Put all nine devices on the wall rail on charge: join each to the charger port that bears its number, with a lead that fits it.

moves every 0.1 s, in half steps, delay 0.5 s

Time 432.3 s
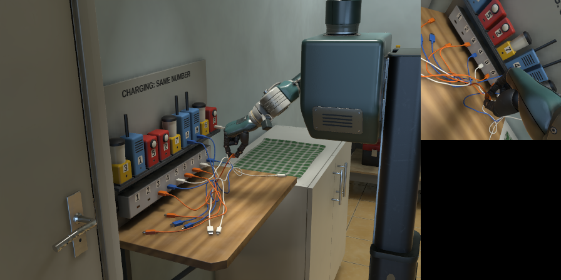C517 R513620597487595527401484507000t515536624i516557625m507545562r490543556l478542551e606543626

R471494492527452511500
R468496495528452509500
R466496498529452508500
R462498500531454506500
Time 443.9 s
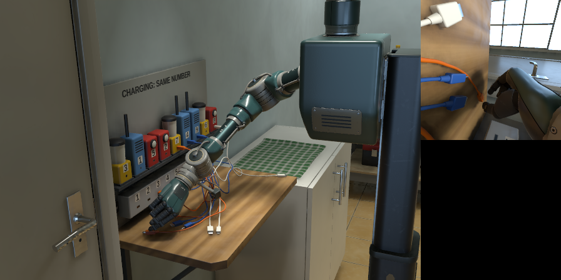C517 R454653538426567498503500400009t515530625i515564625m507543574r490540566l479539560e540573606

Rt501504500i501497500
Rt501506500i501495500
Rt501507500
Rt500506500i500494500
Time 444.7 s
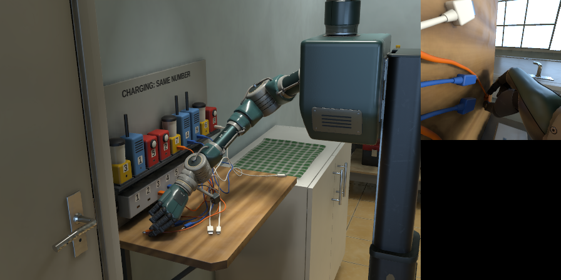C517 R454656538426567498503501400005t515534625i515562626m507543574r490540566l479539560e540576604

Rt503526489i505473488l501500497
Rt503524489m500500497r500500497
Rt503524490m500500497r500500497l501501497
Rm500500497
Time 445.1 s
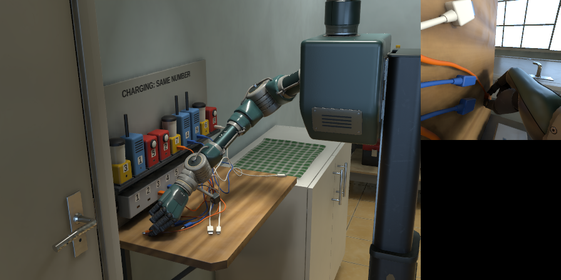C517 R454656538426567498503500400001t515537625i515561626m507544574r490540566l479539560e541576604

Rm500500497r500500497l500500498
R501500498m500500497r500500497l500500498
R501490498
R504474501m500500497r500501498l500501498
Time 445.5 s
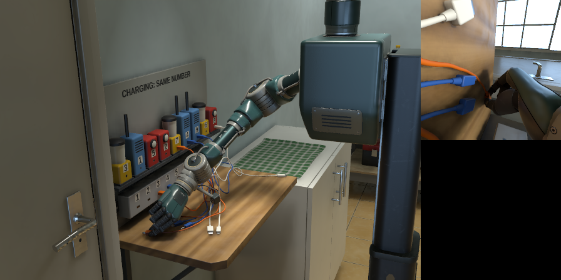C517 R454656538426567498503500400000t515539624i516560626m507544570r490540563l479539557e540576604

R515456504501500498500t502517494i503479492m500500497
R531442506501500496500t502510497i502486495r499501498l500501498
R543428513501504493500m500501498r499501499
R554418519501508488500t502513496i502486495l500501499
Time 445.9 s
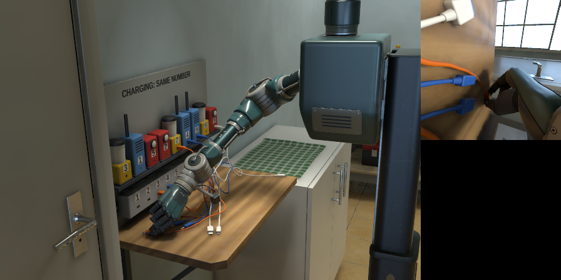C517 R454656538426567498503500400000t515539624i516560626m507544567r491540559l479540553e540576604

R559416526501510486500t502516494i502484494r500502499
R561418530500514484500t503519493i503481493
R562420534500516487500t503522491i504479491
R563422537500516487500t503523490i504476490
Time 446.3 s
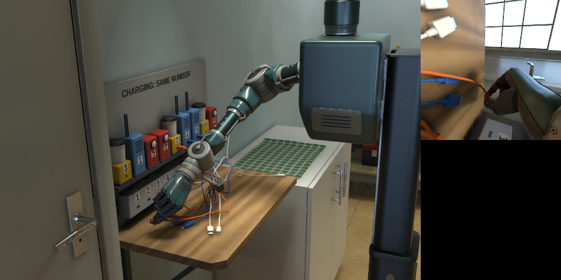C517 R458646539427568498503501400000t515538625i516559626m507544563r490541557l479541551e540566609

R563426539500516490500t504525489i502474488
R560432540499516492500i500474487
R550446534499512494500t508525489
R537460527501510496500i505474488e557464512
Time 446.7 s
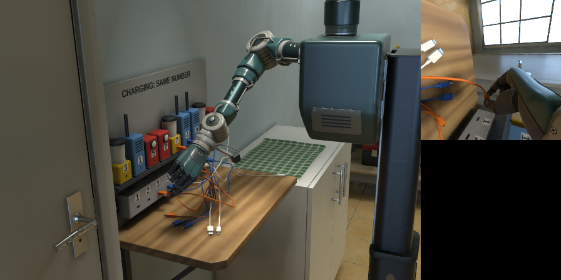C517 R471628546434575505494501400000t515538625i517559626m507545563r490542556l478542551e542540615

R530468523501510498500e562486515
R530470523501508498500t504522491i504478491r500501499e569500519
R533470526500508500500t502514495i502486495m500501499l500501499e578508521
R533468529500510500500t501512496i502488496e586514520
